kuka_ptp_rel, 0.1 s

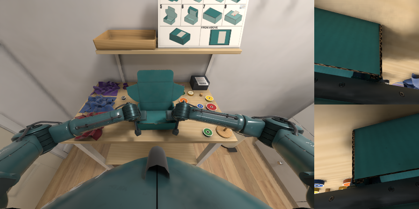R joints 56 33 -82 106 31 -78 74, 491 -100 24, 52 1 -86, -3 100 0, 9. L joints 51 33 -76 107 28 -81 73, 487 110 24, 51 2 -86, -3 100 0, 9. Torso joints 379. Base. Head 0 46. Camera 105 0 528, 70 0 -71, 0 -100 0

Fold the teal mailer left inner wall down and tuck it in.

R: PTP_REL {A1 0.37, A2 -0.24, A3 0.24, A4 0.32, A5 0.30, A6 -0.68, A7 0.01}
R: GRIP(6.4)
L: PTP_REL {A1 0.68, A2 0.32, A3 0.61, A4 1.39, A5 0.82, A6 -1.40, A7 -0.14}
L: GRIP(7.0)
